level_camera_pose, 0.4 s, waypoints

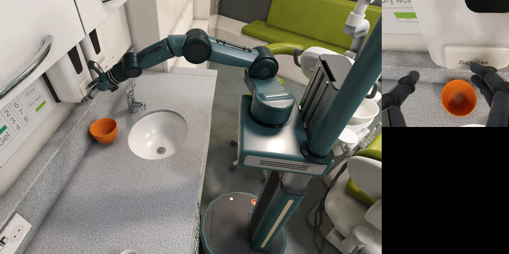R -395 529 725, -84 54 3, 5 1 100, 66, tips 0 -41 123, 10 38 122, -10 40 123. Camera 834, 0 70 71, 100 0 0
R401632431416554503505501600066t500500500i500500500m500500500

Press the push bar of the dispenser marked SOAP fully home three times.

R406632429415553502502500600069i500506503
